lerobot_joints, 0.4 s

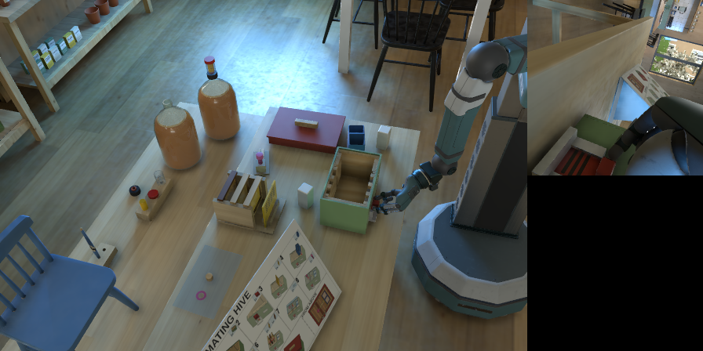R joints 50 74 106 -67 -70, 414 -465 871, -1 -87 -49, 100 -2 2, 19, tips 15 24 124, 15 70 125, 6 44 71. Torso joints 796. Base. Camera 1393 -439 2065, -62 -26 -74, -30 95 -8
{"j1.pos": 50.2, "j2.pos": 73.7, "j3.pos": 105.6, "j4.pos": -66.8, "j5.pos": -70.2, "grip.pos": 19, "thumb_x.pos": 15.0, "thumb_y.pos": 23.7, "thumb_z.pos": 124.2, "index_x.pos": 15.0, "index_y.pos": 70.3, "index_z.pos": 125.1, "middle_x.pos": 6.3, "middle_y.pos": 44.2, "middle_z.pos": 71.1, "t1.pos": 796.3, "forward.pos": 0.0, "left.pos": 0.0, "turn_left.pos": 0.0}

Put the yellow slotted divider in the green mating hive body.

{"j1.pos": 49.8, "j2.pos": 72.3, "j3.pos": 107.3, "j4.pos": -67.1, "j5.pos": -70.1, "grip.pos": 22, "thumb_x.pos": 15.0, "thumb_y.pos": 21.4, "thumb_z.pos": 124.4, "index_x.pos": 14.6, "index_y.pos": 71.9, "index_z.pos": 125.3, "middle_x.pos": 6.3, "middle_y.pos": 43.1, "middle_z.pos": 73.8, "t1.pos": 796.4, "forward.pos": 0.0, "left.pos": 0.0, "turn_left.pos": 0.0}
